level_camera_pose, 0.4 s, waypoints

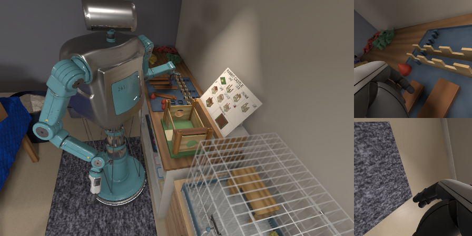R -328 1042 515, -55 83 11, 36 35 -87, 96, tips 15 -12 123, 21 106 124, 4 106 125. L 79 886 1528, -1 100 0, -14 0 -99, 42, tips 15 -8 125, 15 -86 126, 7 -44 74. Base. Camera 1774, 10 65 75, 99 -15 0
R418761379445583511536535413096t500500500i500500500m500500500 L520721632499600500486500401042t500500500i500500500m500500500 B500500500

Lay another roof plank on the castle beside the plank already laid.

L520721632499600500486500401043i501500500 B578430507
